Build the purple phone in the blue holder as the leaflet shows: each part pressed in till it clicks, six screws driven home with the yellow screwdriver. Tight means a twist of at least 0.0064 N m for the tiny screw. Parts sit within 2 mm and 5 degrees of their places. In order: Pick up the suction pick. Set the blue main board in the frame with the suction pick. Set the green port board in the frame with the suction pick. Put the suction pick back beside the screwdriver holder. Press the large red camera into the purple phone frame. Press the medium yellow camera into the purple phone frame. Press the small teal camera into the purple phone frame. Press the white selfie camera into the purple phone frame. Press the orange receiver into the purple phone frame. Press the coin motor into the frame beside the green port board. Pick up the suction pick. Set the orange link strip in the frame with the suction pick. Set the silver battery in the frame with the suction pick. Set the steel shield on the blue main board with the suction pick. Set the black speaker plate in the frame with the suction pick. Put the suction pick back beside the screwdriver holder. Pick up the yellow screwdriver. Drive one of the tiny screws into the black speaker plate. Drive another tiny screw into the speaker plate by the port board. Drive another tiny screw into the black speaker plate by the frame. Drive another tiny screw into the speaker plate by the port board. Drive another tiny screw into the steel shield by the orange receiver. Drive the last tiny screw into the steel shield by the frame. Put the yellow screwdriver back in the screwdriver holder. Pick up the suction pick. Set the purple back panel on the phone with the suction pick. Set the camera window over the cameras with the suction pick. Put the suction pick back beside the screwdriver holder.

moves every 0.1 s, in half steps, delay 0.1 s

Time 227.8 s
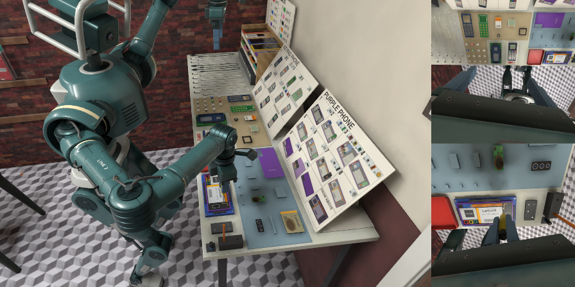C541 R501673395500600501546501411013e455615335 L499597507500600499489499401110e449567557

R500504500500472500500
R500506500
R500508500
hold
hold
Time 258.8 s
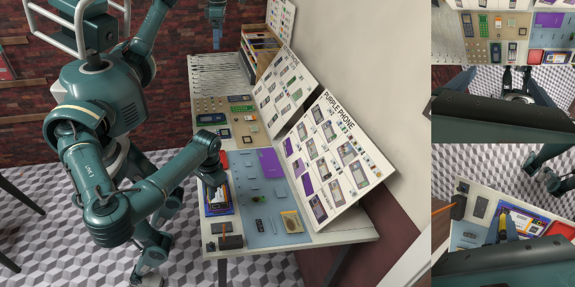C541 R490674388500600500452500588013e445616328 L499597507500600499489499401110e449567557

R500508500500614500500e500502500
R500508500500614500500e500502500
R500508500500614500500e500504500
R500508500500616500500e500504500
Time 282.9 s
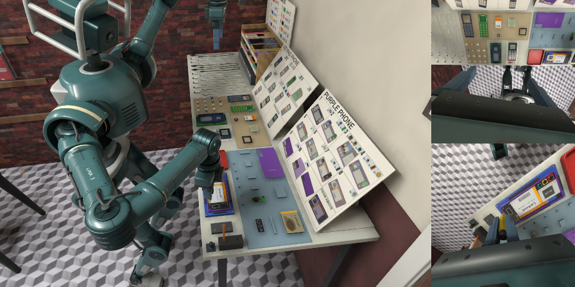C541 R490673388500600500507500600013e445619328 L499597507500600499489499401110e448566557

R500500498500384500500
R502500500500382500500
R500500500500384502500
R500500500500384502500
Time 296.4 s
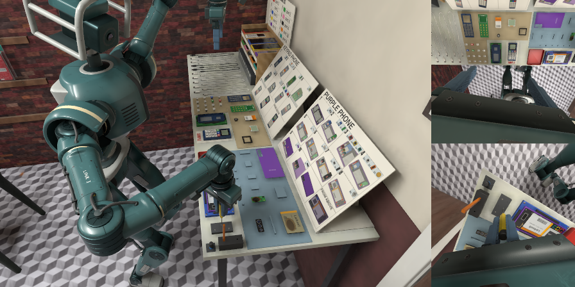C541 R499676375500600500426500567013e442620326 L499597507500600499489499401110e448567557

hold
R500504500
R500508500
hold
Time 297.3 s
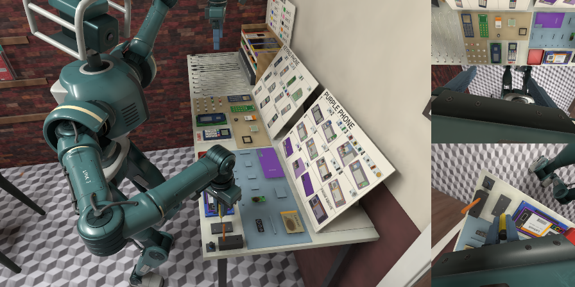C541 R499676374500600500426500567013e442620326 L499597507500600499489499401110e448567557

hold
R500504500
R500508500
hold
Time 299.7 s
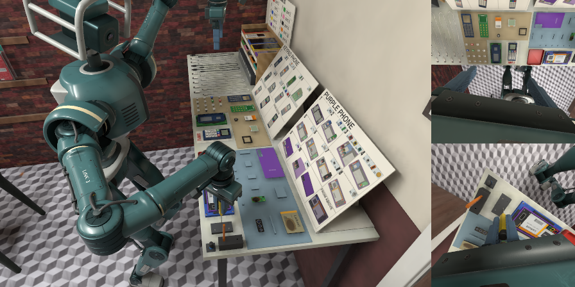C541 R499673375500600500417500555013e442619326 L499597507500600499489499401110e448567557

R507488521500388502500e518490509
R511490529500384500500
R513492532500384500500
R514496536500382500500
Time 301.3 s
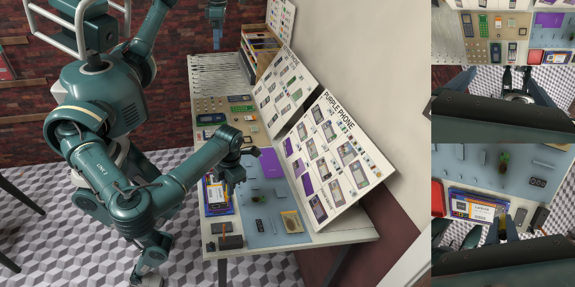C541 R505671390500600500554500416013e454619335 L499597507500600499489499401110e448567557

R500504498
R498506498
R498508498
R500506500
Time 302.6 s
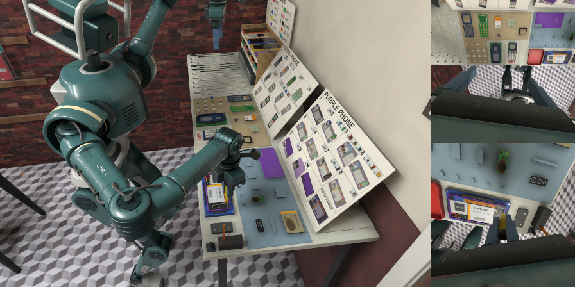C541 R504673390500600500542500409013e454620335 L499597507500600499489499401110e448567557

R500508500500612500500
R500508500502616500500e500498500
R500508498502620500500
R500508498502620500500
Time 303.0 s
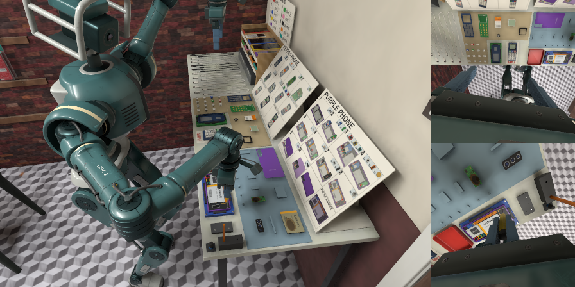C541 R505673390500600500472500404013e454620335 L499597507500600499489499401110e448567557

R500508500500620500500
R500508500500620500500
R500508500500620500500
R500508498500618500500
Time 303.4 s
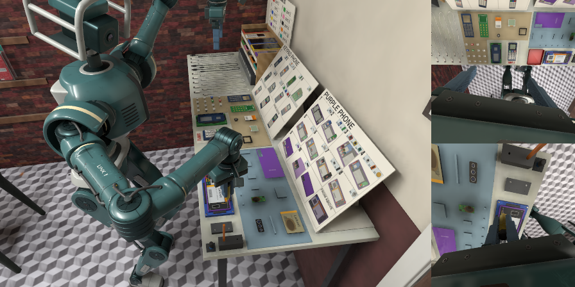C541 R504673390500600500408500460013e454620335 L499597507500600499489499401110e448567557

R500508500500618500500e500500500
R500508500500618500500e500498500
R500508500500618500500e500500500
R500508500500618500500
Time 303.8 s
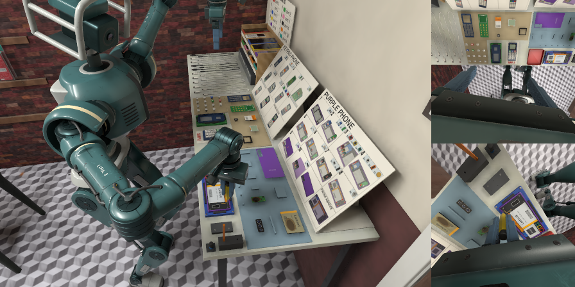C541 R504673390500600500415500552013e454620335 L499597507500600499489499401110e448566557

R498508500500620500500
R498508500500620500500
R498508500500618500500
R500508500500618500500
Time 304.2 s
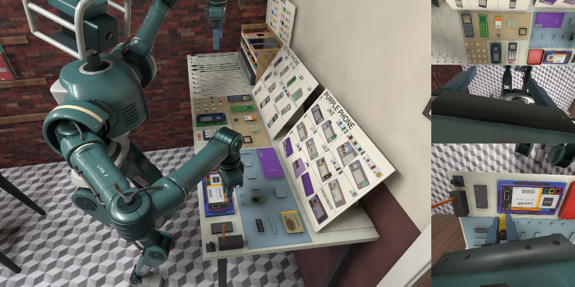C541 R504673390500600500474500596013e454621335 L499597507500600499489499401110e448566557

R500508500500618500500e500502500
R500508500500618500500e500500500
R500508500500618500500
R500508500500618500500
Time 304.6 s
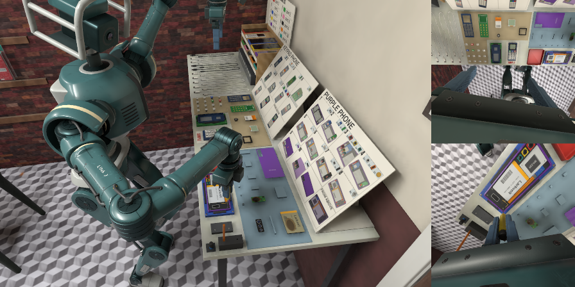C541 R504674390500600500556500583013e454621335 L499597507500600499489499401110e448566557

R500508500500620500500
R500508500500620500500e500502500
R500508500500620500500
R500508500500610502500
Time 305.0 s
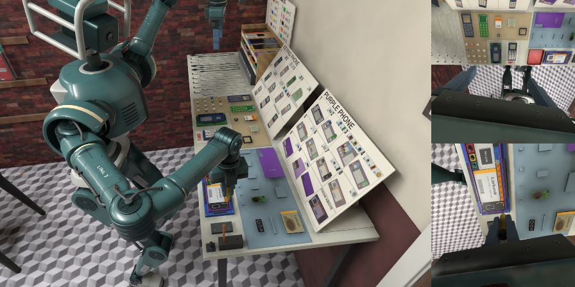C541 R504674390500600500599500512013e454622335 L499597507500600499489499401110e448566557

R500502500500572502500
R500496500500520500500
R500494500500458500500
R500494500500410500500
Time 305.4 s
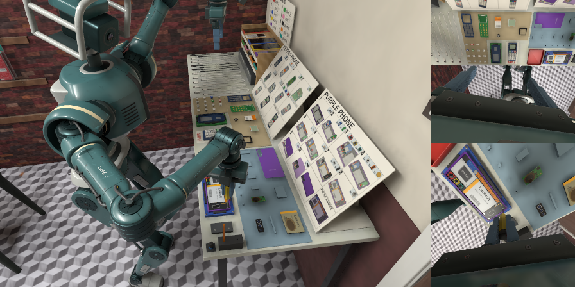C541 R505673390500600500599500483013e454622335 L499597507500600499489499401110e448566557

R498498500500388500500
R498500500500384500500e500494500
R500500500500384500500
R500500500500384500500
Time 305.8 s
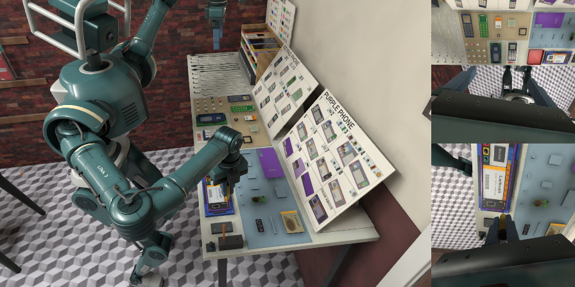C541 R504673390500600500584500553013e454622335 L499597506500600499489499401110e448566557

R500502498500386500500
R500500498500384500500
R500500500500384500500
R500500500500384500500e502494502
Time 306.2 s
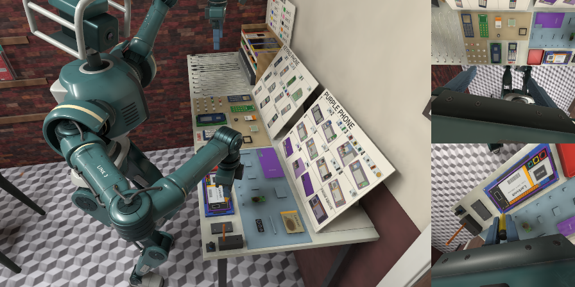C541 R504673390500600500506500600013e454621335 L499597507500600499489499401110e448566557

R500500500500384500500
R500500500500384500500
R500500500500382502500
R500500500500384502500
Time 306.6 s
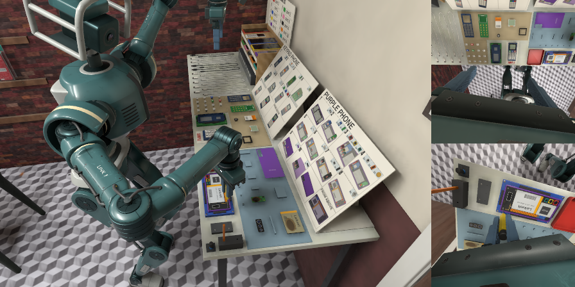C541 R504673390500600500428500570013e454621335 L499597507500600499489499401110e448567557

R502500500500384500500
R502500500500384500500e500496500
R500500500500384500500
R500500500500384500500
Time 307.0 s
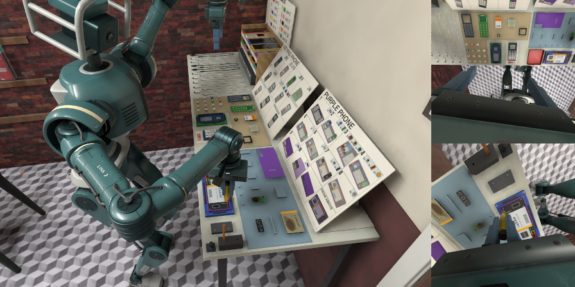C541 R504673390500600500400500491013e454620335 L499597506500600499489499401110e448566557

R500500500500386500500
R502500500500386500500
R500500500500384500500
R500500500500384502500e500490498
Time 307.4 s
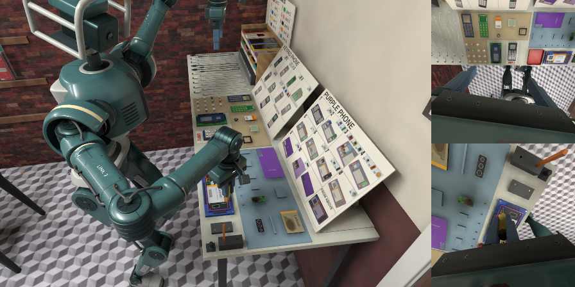C541 R505673390500600500440500420013e454621335 L499597507500600499489499401110e448566557

R500500500500382502500
R500500502500384500500
R500502502500384500500
R500504500500392500500
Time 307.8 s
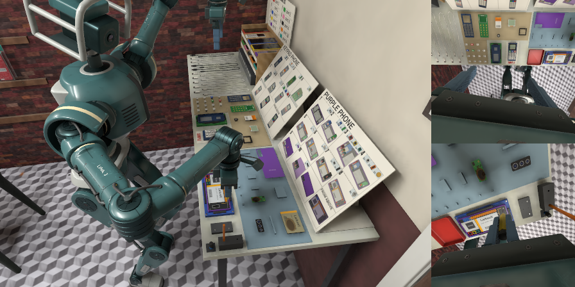C541 R504673390500600500522500402013e454620335 L499597507500600499489499401110e448567557

R500504500500430500500
R500504500
R500506500
R500508500500500500500
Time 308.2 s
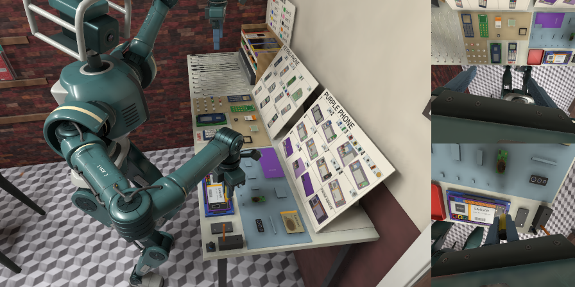C541 R505673390500600500550500414013e454620335 L499597507500600499489499401110e448567557

hold
hold
hold
hold
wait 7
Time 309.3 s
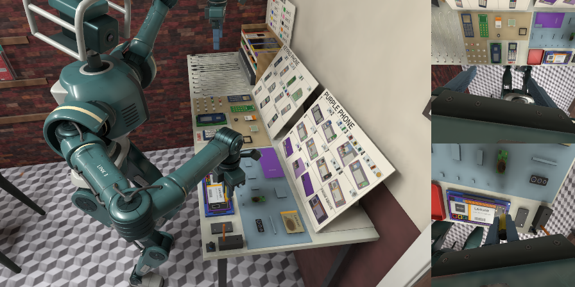C541 R505674390500600500551500414013e454620335 L499597507500600499489499401110e448567557

hold
hold
hold
hold
R500508498500548500500
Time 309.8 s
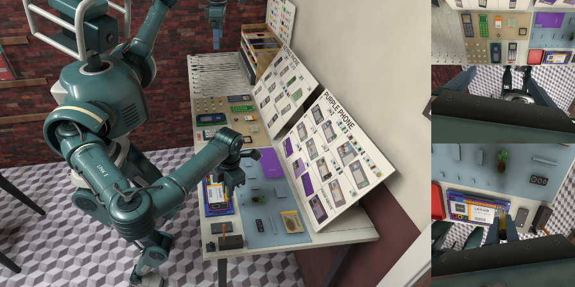C541 R505674390500600500551500414013e454620335 L499597507500600499489499401110e448567557

R500508498500596500500
R500508498500616500500
R500508498500616500500e500496500
R500508498500618500500
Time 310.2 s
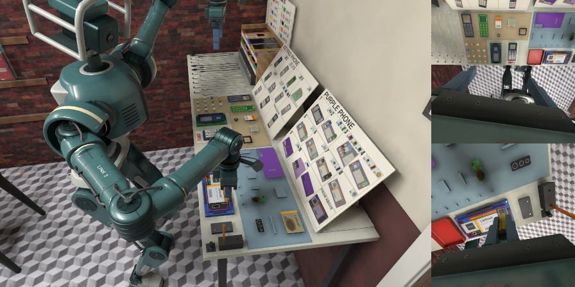C541 R505674390500600500489500401013e454621335 L499597507500600499489499401110e448567557

R500508498500620500500
R500508498500620500500
R500508498500618500500
R498508498500618500500
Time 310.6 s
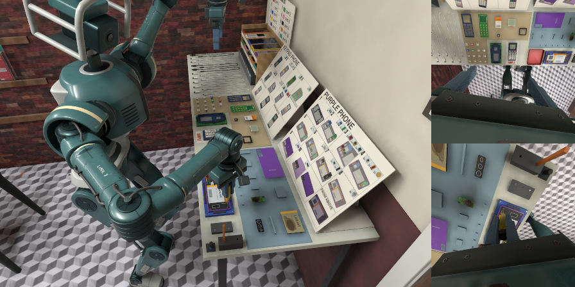C541 R505674390500600500418500443013e454621335 L499597507500600499489499401110e448567557

R498508500500620500500
R498508500500620500500
R498508500500620502500e500500500
R498508500502618502500e500496500
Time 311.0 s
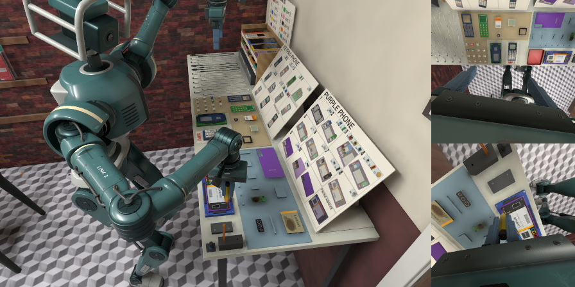C541 R504674390500600499406500535013e454621335 L499597507500600499489499401110e448567557

R498508500500618500500e500500500
R498508500500618500500
R500508500500618500500
R500508500502620500500
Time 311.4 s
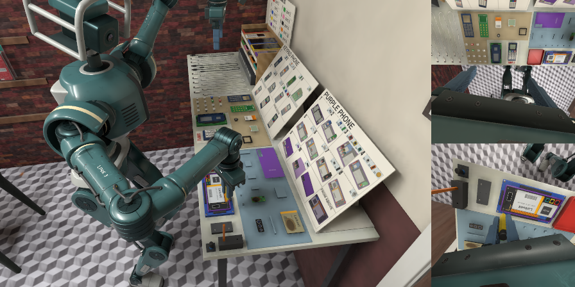C541 R504674390500600499455501589013e454621335 L499597507500600499489499401110e448567557

R500508500500620500500
R500508500500620500500
R500508500500620500500
R500508500500618500500e500500500
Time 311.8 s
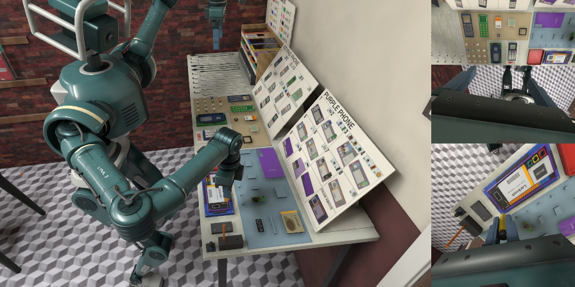C541 R504674390500600500548500588013e454623335 L499597507500600499489499401110e448567557

R500508500500618500500e500498500
R500508500500620500500
R502508500500618500500
R502508500500618500500
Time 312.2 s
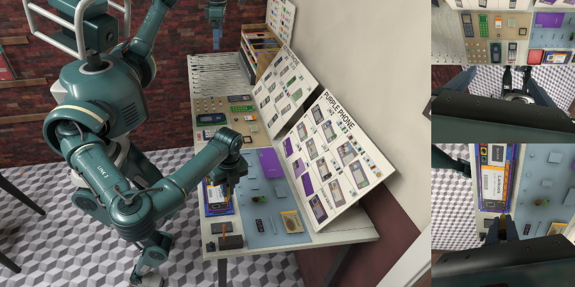C541 R504674390500600500598500521013e454623335 L499597507500600499489499401110e448566557

R502506500500610500500
R500502500500570500500
R500498500500520500500
R500496500500460500500
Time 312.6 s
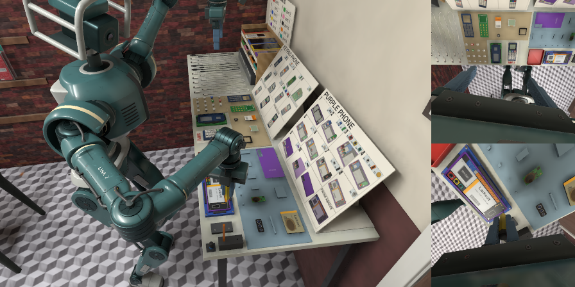C541 R505674390500600500596500471013e454623335 L499597507500600499489499401110e448567557

R500494500500412500500
R500496500500388500500e497490496
R500500500500384500500
R500500500500384500500
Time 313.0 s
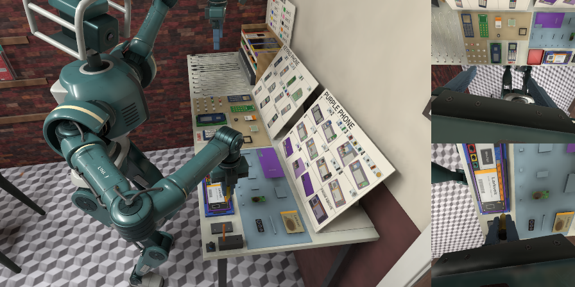C541 R504673390500600500594500534013e454622335 L499597507500600499489499401110e448567557

R498500500500384500500
R500500500500382500500
R500500498500386500500
R500500498500386500500
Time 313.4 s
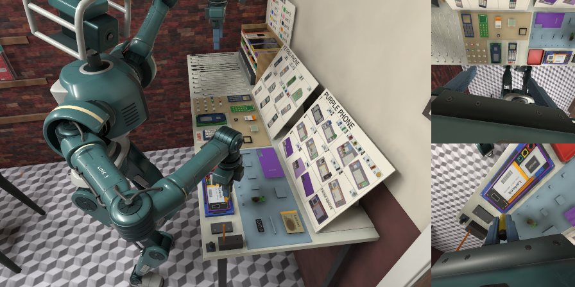C541 R504673390500600500527500596013e454622335 L499597507500600499489499401110e448566557

R500500498500382500500
R500500500500382500500e502492502
R500500500500384500500
R500500500500386500500
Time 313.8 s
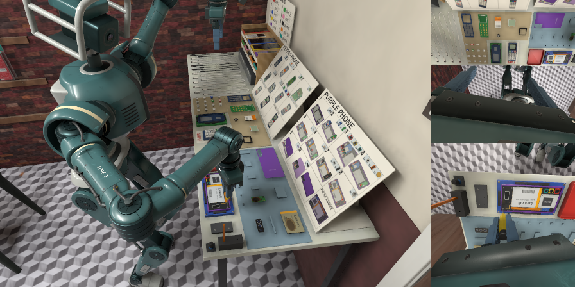C541 R504673390500600500454500589013e454622335 L499597507500600499489499401110e448567557

R500500500500384500500
R500500500500384500500
R502500500500384502500
R502500500500384502500
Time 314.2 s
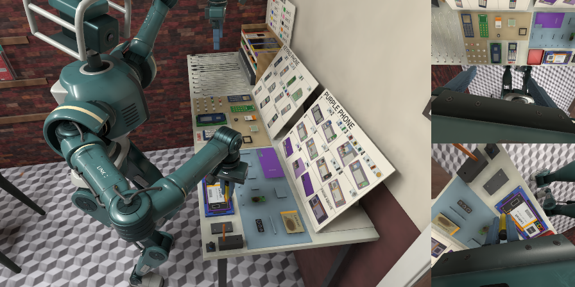C541 R504673390500600500401500514013e454622335 L499597507500600499489499401110e448567557

R500500500500382500500e500494500
R500500500500384500500
R500500500500384500500
R500502502500384500500
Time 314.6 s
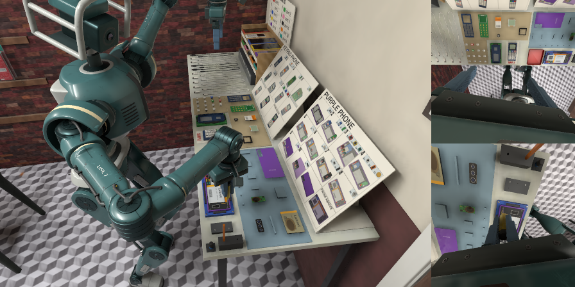C541 R504673390500600500425500434013e454621335 L499597507500600499489499401110e448566557

R500500500500384500500
R500500500500384500500
R500502500500384500500
R500504500500384500500e502492502
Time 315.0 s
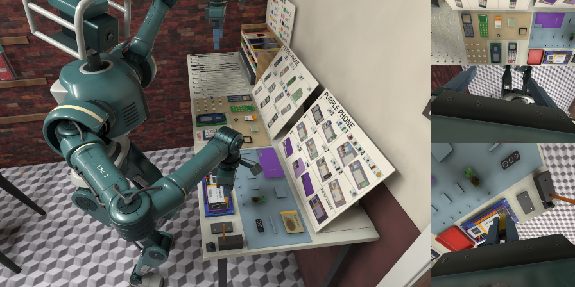C541 R504673390500600500500500400013e454621335 L499597507500600499489499401110e448566557

R500502500500390500500
R500502500500432500500
R500504500500474500500
R500506500
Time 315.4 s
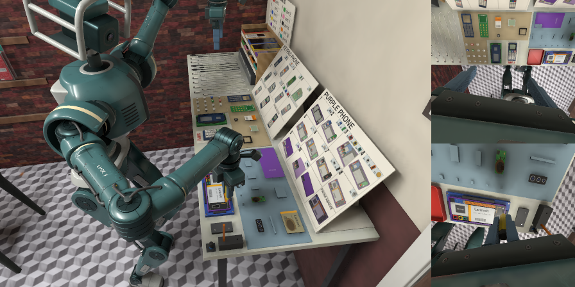C541 R505674390500600500550500413013e454620335 L499597507500600499489499401110e448567557

R500508500
R500508500500500500500
hold
hold
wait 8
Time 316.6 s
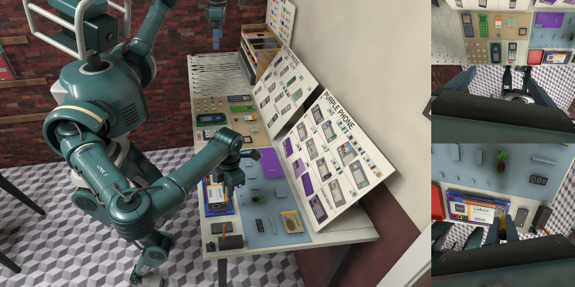C541 R505674390500600500550500414013e454620335 L499597507500600499489499401110e448567557

hold
hold
hold
hold
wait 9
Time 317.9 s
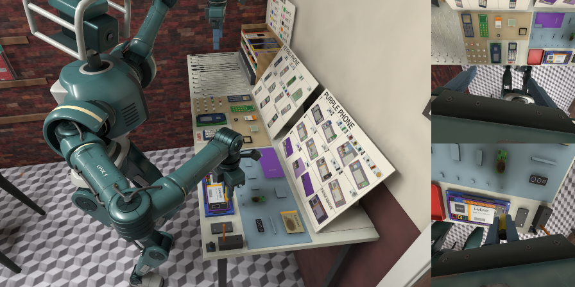C541 R505674390500600500550500414013e454620335 L499597507500600499489499401110e448567557

R500508500500548500500
R500508500500596500500
R500508500500616500500
R500508500500618500500
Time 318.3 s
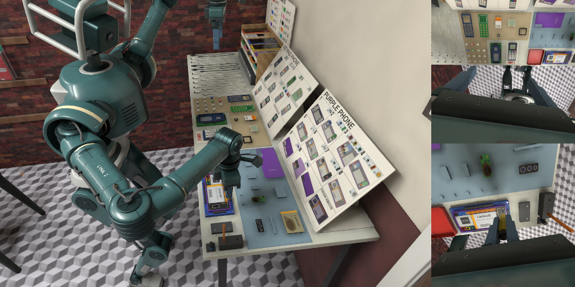C541 R505674390500600500498500400013e454621335 L499597507500600499489499401110e448567557

R500508500500616500500
R500508500500618500500
R500508500502618500500e498502498
R500508500502618500500e498500498
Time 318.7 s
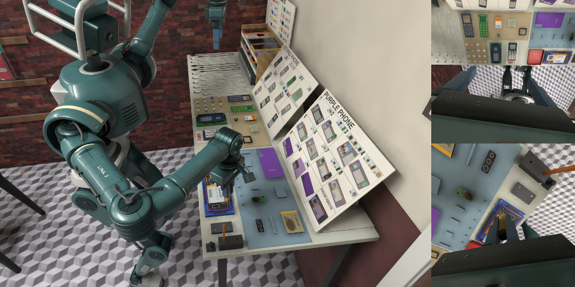C541 R505674390500600500431500428013e454622335 L499597507500600499489499401110e448567557

R500508500500618500500e500500500
R500508500500618500500
R500508500500618500500
R498508500500618500500
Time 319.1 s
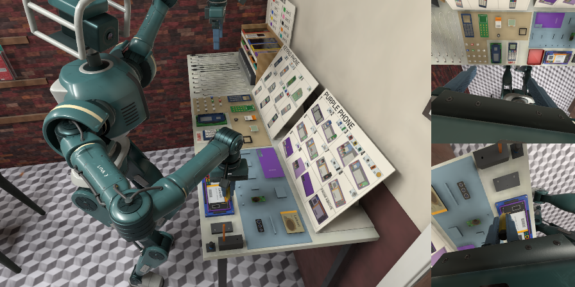C541 R504674390500600500401500514013e454622335 L499597507500600499489499401110e448566557

R498508500500620500500
R498508500500620500500
R500508500500618500500e500502500
R500508500500618500500
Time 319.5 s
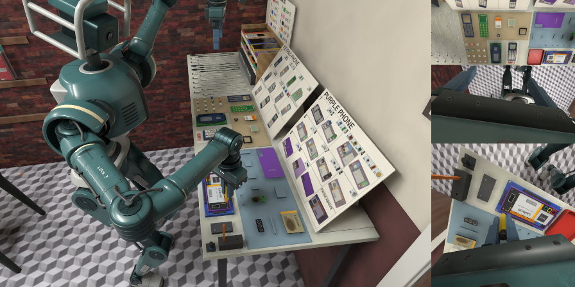C541 R504674390500600500438500578013e454623335 L499597507500600499489499401110e448566557

R500508500500618500500
R500508500500618500500
R500508500500618500500
R500508500500618500500e500502500
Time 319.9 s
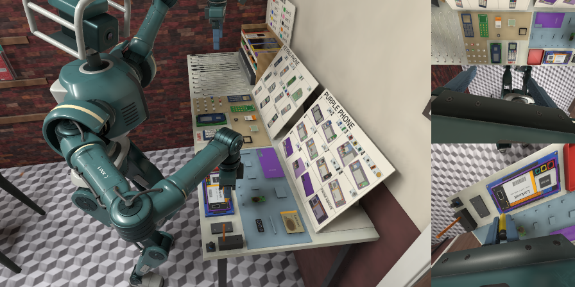C541 R504674390500600500518500598013e454623335 L499597507500600499489499401110e448566557

R500508500500618500500e500500500
R500508500500618500500e500502500
R500508500500618500500e500502500
R500508500500618500500
